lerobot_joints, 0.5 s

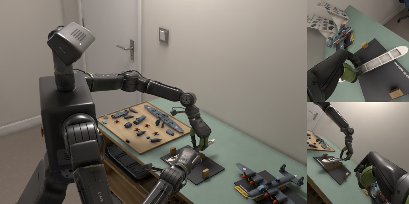R joints 3 51 -19 126 64 -25 -13, 440 -136 158, 45 47 -76, 55 53 65, 0, tips 21 44 80, 18 47 124, 6 44 74, -10 40 66, -22 38 59. L joints 75 26 -87 67 99 -53 -36, 575 69 77, -2 6 -100, -34 94 6, 14, tips 14 -31 124, 24 -60 124, 7 -61 124, -10 -43 56, -22 -42 51. Torso joints 459. Base. Camera -28 -1123 969, 28 85 -45, 95 -31 1
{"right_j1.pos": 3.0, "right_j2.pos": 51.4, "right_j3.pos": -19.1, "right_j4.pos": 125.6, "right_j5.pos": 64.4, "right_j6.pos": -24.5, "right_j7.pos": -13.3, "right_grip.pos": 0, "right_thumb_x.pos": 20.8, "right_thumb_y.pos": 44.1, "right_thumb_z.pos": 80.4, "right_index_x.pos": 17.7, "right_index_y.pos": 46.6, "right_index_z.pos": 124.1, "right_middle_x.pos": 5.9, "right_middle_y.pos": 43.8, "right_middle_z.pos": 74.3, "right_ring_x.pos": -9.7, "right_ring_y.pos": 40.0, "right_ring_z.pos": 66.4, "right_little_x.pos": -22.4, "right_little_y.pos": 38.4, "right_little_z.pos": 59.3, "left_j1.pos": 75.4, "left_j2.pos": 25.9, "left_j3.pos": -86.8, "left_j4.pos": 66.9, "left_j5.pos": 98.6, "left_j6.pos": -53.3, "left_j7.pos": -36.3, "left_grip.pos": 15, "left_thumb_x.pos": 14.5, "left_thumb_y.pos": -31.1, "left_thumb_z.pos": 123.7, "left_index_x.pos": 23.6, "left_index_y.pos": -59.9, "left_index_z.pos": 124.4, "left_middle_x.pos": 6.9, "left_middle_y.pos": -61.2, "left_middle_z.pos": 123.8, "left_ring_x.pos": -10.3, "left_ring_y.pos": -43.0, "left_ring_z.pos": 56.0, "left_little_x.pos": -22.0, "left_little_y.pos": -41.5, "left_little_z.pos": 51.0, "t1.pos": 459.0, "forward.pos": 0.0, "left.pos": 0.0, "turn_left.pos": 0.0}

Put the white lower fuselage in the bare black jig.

{"right_j1.pos": 3.1, "right_j2.pos": 51.5, "right_j3.pos": -19.1, "right_j4.pos": 125.5, "right_j5.pos": 64.5, "right_j6.pos": -24.4, "right_j7.pos": -13.4, "right_grip.pos": 0, "right_thumb_x.pos": 20.7, "right_thumb_y.pos": 44.3, "right_thumb_z.pos": 80.5, "right_index_x.pos": 17.5, "right_index_y.pos": 47.7, "right_index_z.pos": 125.0, "right_middle_x.pos": 6.1, "right_middle_y.pos": 43.9, "right_middle_z.pos": 75.1, "right_ring_x.pos": -9.7, "right_ring_y.pos": 40.0, "right_ring_z.pos": 66.3, "right_little_x.pos": -22.4, "right_little_y.pos": 38.4, "right_little_z.pos": 59.2, "left_j1.pos": 73.9, "left_j2.pos": 23.4, "left_j3.pos": -86.6, "left_j4.pos": 64.1, "left_j5.pos": 97.5, "left_j6.pos": -52.0, "left_j7.pos": -36.7, "left_grip.pos": 0, "left_thumb_x.pos": 18.4, "left_thumb_y.pos": -57.2, "left_thumb_z.pos": 113.6, "left_index_x.pos": 21.3, "left_index_y.pos": -50.2, "left_index_z.pos": 121.1, "left_middle_x.pos": 6.1, "left_middle_y.pos": -51.5, "left_middle_z.pos": 120.1, "left_ring_x.pos": -10.4, "left_ring_y.pos": -43.3, "left_ring_z.pos": 55.9, "left_little_x.pos": -21.6, "left_little_y.pos": -41.5, "left_little_z.pos": 50.9, "t1.pos": 459.1, "forward.pos": 0.0, "left.pos": -0.1, "turn_left.pos": 0.0}
